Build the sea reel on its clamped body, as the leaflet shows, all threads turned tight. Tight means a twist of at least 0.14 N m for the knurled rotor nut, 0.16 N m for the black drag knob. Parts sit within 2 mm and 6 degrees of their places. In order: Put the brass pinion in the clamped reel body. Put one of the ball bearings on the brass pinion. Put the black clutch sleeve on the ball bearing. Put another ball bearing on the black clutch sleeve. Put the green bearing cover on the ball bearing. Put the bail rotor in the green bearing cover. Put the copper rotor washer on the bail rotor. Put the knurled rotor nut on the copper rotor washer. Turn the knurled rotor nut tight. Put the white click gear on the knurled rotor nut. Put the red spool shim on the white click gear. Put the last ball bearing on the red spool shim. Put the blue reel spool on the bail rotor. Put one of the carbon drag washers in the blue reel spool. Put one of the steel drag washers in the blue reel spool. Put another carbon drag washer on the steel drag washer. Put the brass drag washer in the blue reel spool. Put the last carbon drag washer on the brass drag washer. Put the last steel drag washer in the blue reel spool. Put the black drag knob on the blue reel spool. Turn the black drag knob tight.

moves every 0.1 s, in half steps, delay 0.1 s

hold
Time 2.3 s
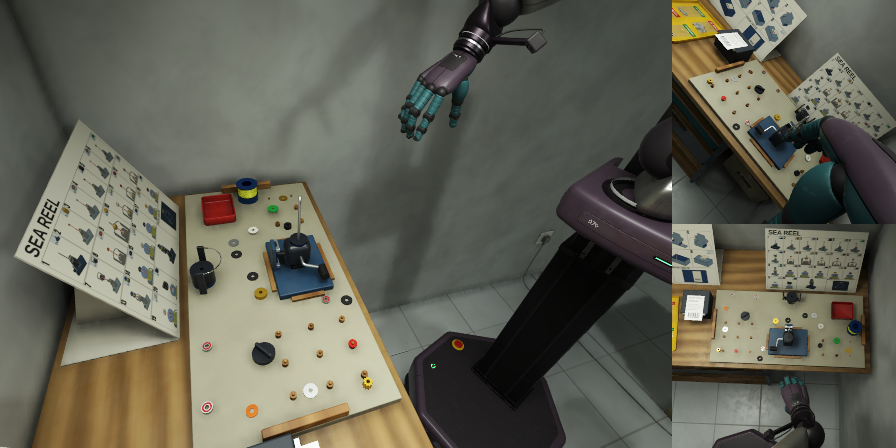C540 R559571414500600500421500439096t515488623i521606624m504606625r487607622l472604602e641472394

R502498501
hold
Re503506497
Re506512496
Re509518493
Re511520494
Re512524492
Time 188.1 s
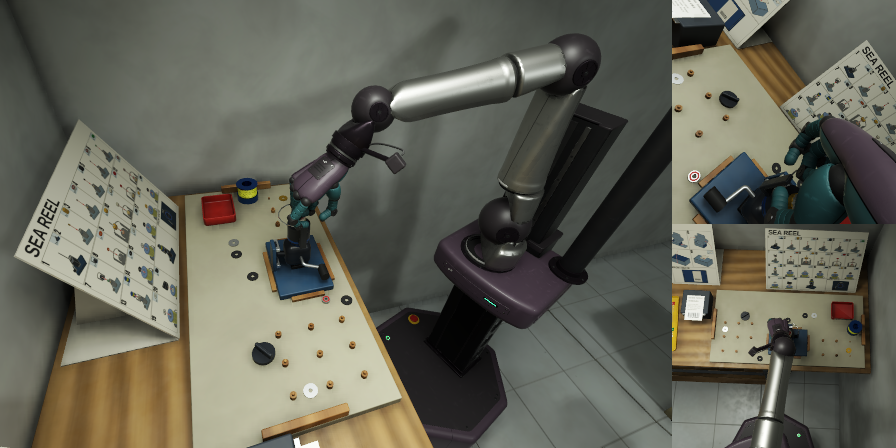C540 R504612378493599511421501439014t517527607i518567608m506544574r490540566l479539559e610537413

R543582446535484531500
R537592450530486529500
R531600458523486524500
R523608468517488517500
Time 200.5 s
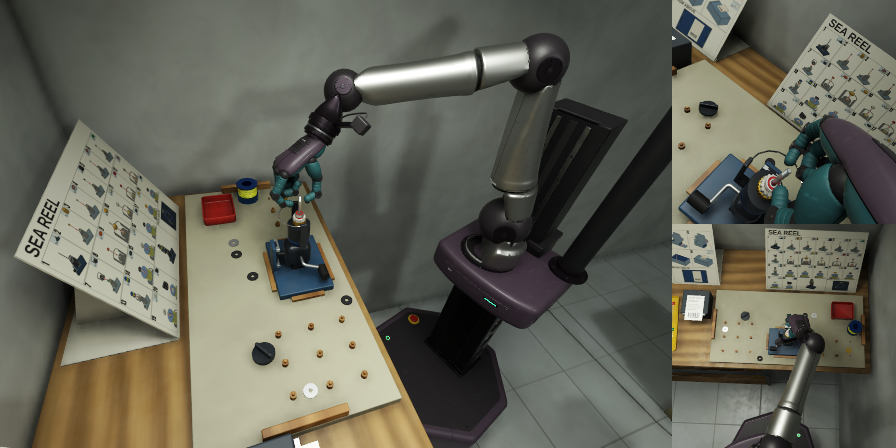C540 R495606391509598484413500450012t517528607i518566608m506543574r491540566l479539560e598538418

hold
hold
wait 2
Rt500499501i499501502
Rt501493509i498509511
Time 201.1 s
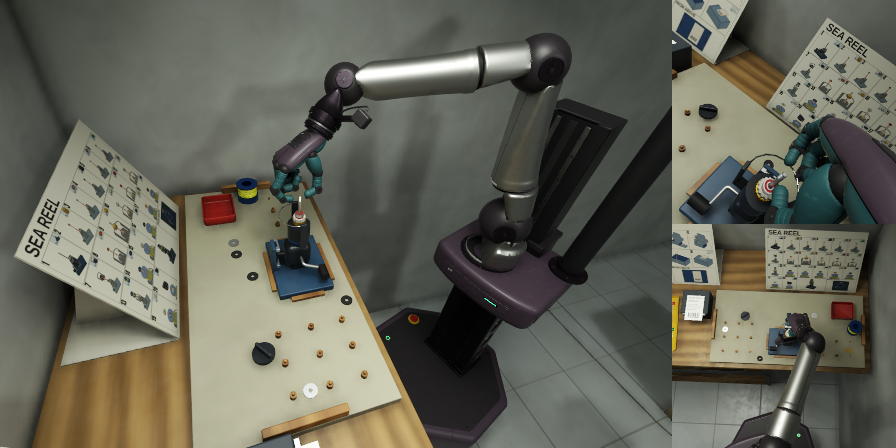C540 R495605391509598484413500450012t517528607i518566608m506543574r491540566l479539560e599538418

Rt500481517i497523517
Rt501469516i498532514
Rt500469508i500526505
Rt498479501
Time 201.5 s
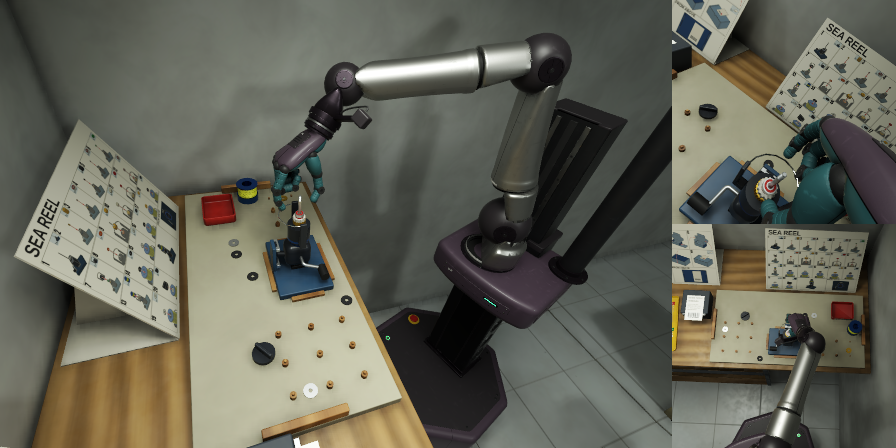C540 R495605391509598484413500450051t518503625i514596626m506544575r491540566l479539560e599538418

Rt497490498i501506498
hold
hold
hold
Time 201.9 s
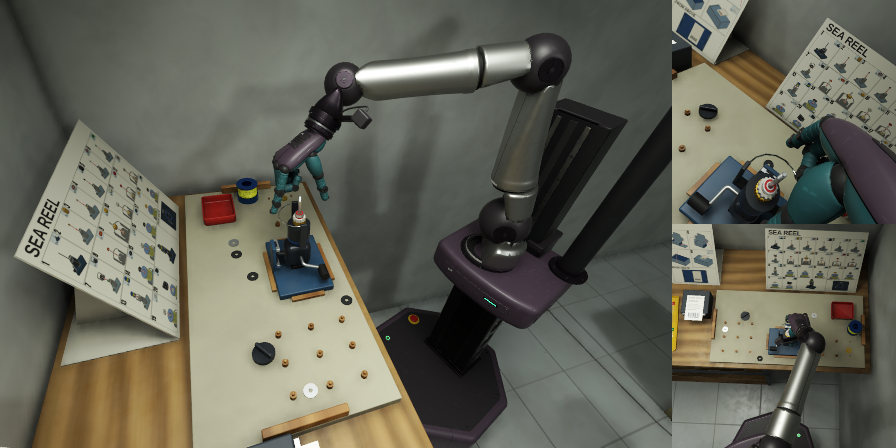C540 R495605391509598484413500450070t515488623i515603625m506544575r491540566l479539560e599538418

R492484514500504500500t500513501i500490500
R481474531500508500500t500516501i500488501
R462476565500516500500t500514500i500488500
R444488594500522500500t500503500i500498500m500500499
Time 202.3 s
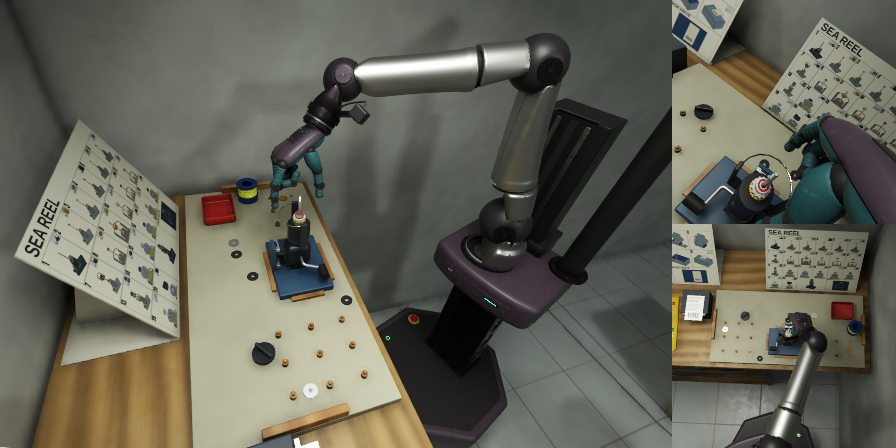C540 R492603395509598483412500453049t516503624i515591626m506544575r491540566l479539560e597539418

R432506613500528500500t500506500i500494500m500500497r500501498l500500498
R424520623502530501500t500502500i500498500m499500500r499500500l500499500
R424530625502530501500m500500501l500500501
R424536625502530501500l500500501
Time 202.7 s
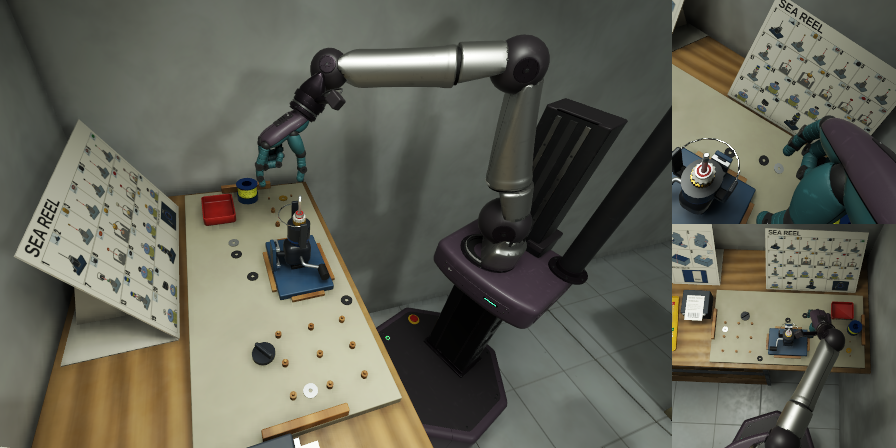C540 R481604412507598483406500467045t516506624i515588625m506543574r490540565l479539559e589541423

R426540624502530501500
R426542624502530501500
R426546624502530501500
R428550620501530503500
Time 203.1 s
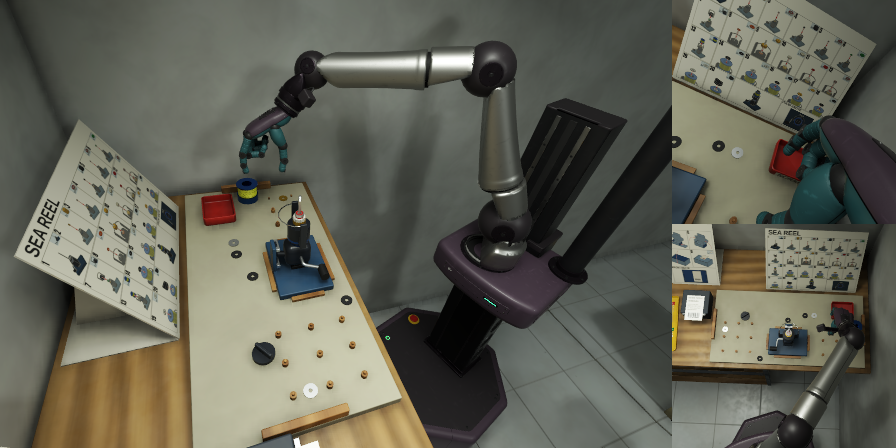C540 R470610429504598482402501480045t516506624i515588625m506544574r490540566l479539560e581545427

R428558618501530503500
R433564611501528503500
R443572596502524501500
R457574573502518501500
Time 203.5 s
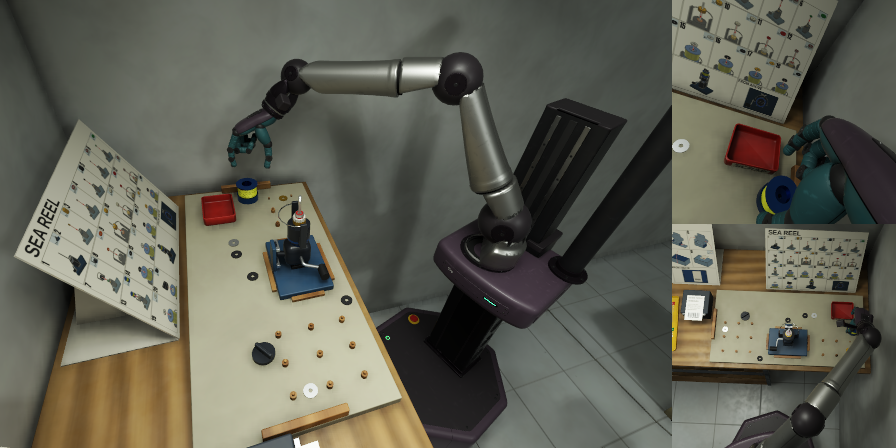C540 R458620449501598482400500497045t516506624i515588625m506544574r490540566l479539560e567555434

R474566546502512501500
R489552524
R497542507
R501538503
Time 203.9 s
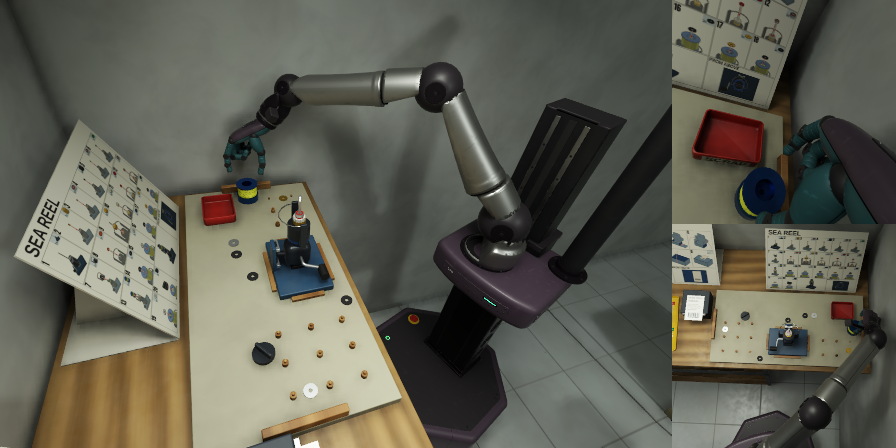C540 R454630454500599483400500502045t516506624i515588625m506544574r490540566l479539560e563559437

R503534499
R503526499
R503514499
hold
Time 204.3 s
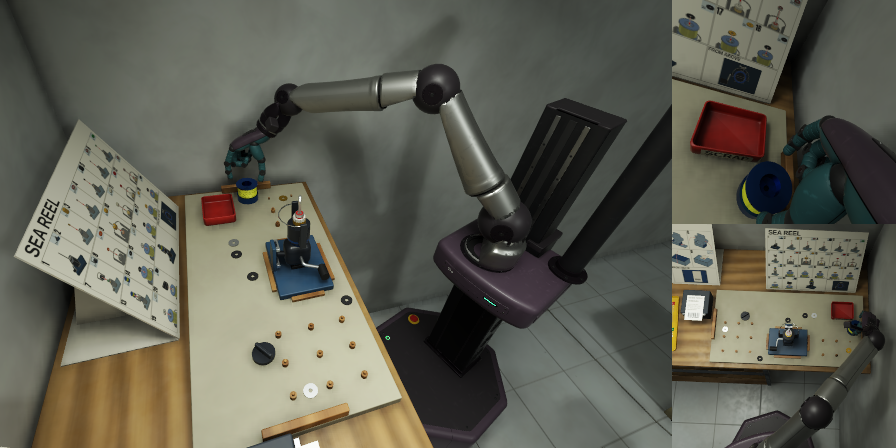C540 R454635454500599483400500502045t516506624i515588625m506544574r490540566l479539560e562560438

hold
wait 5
R505498498
hold
hold
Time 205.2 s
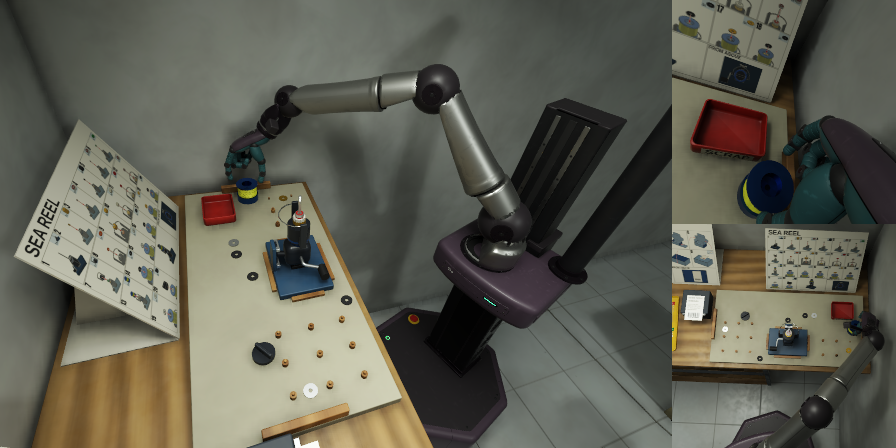C540 R454635454500599483400500502045t516506624i515588625m506544574r490540566l479539560e562560438

R503496499
hold
hold
R504508500
R504516500
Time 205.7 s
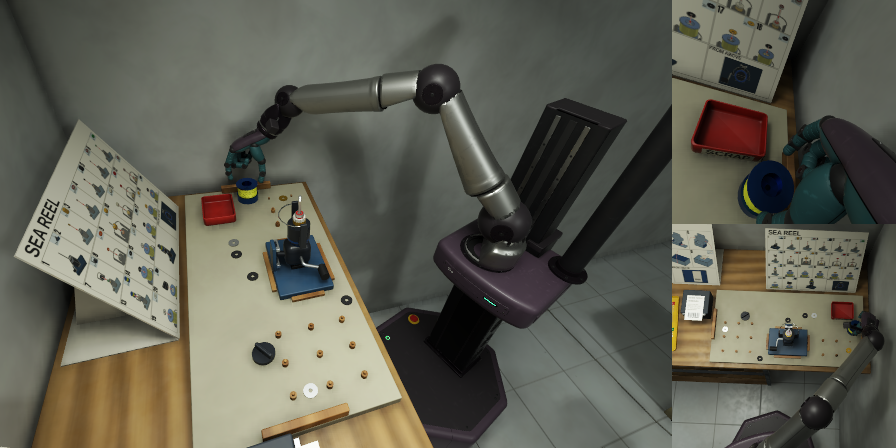C540 R454635454500599483400500502045t516506624i515588625m506544574r490540566l479539560e562560438

R504526500
R504528501
R504526501
R504520501t500506500i500495500
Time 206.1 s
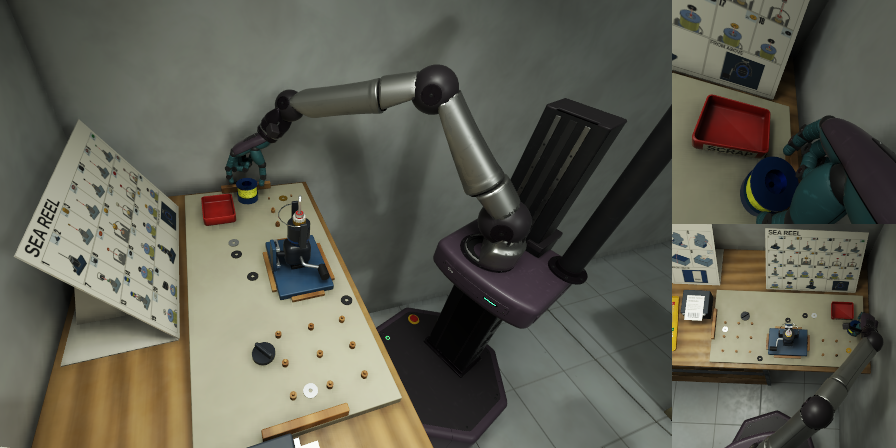C540 R454638454500599483400500502045t516506624i515588625m506544574r490540566l479539560e562561438

R504514500
R503508499i500495500
Rt500505500i500495500
Ri500495500
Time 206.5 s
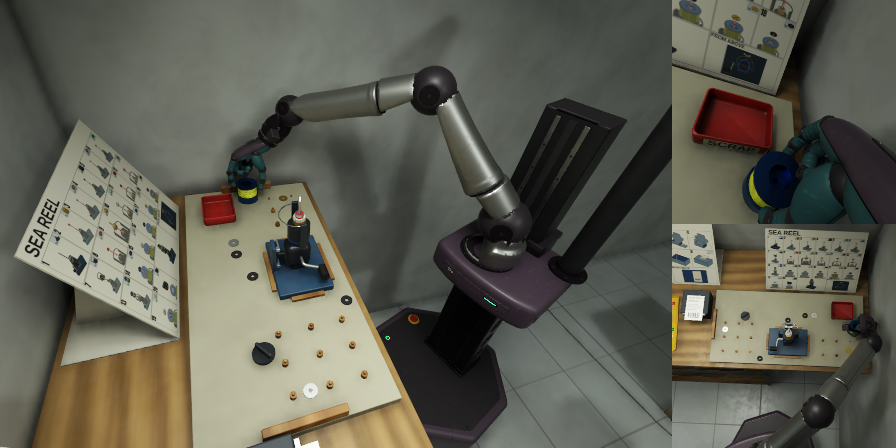C540 R454641454500599483400500502038t516511624i515583625m506544574r490540566l479539560e561561439

Ri500495500
Rt500503500i500495500
Rt500504500i500495500
Ri500495500
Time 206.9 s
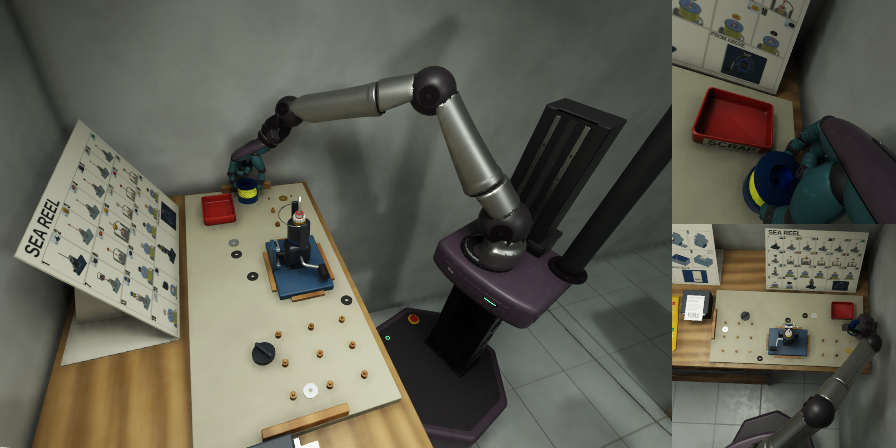C540 R454642454500599483400500502030t515515624i515576625m506544574r490540566l479539560e561562439

Rt500499500i500499500
Rt500505500i500495499m500500499l500500499
Rt501511499i501489498m500500497r500501497l501500497
Rt501515498i502486497r501500497
Rm500500497
Rt500515497i501485497m500500497r500500497l501500497
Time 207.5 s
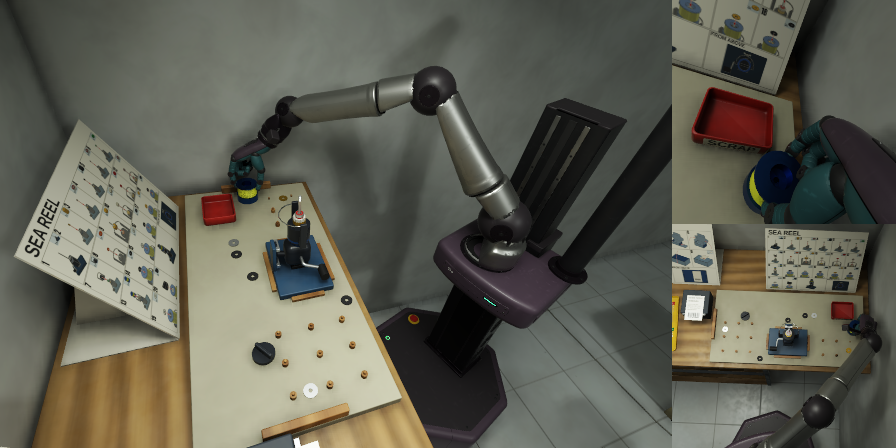C540 R454642454500599483400500502027t515517624i516574625m506544571r490540563l479539557e561562439

R504494500m500500497
R504478500t501514498m500500497r500500497
R506458496m500500497r500501497l500500498
R518432477
